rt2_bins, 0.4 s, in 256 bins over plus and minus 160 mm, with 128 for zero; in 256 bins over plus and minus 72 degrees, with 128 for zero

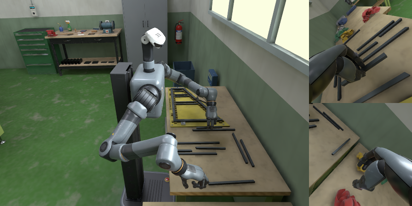R 300 -518 177, 5 2 -100, 98 18 5, 41, tips 17 18 124, 26 76 125, 6 76 125, -13 41 66. L 431 30 77, 1 -6 -100, -8 99 -6, 5, tips 17 -37 123, 25 -60 125, 6 -59 124, -13 -42 57. Base. Camera 231 -1091 909, -12 85 -51, 99 12 -4

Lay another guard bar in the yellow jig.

0 128 128 128 128 128 128 145 128 128 128 128 128 128 128 128 128 128 128 128 120 213 128 128 127 128 255 128 129 129 128 128 128 128 128 127 128 127 127 128 128 128
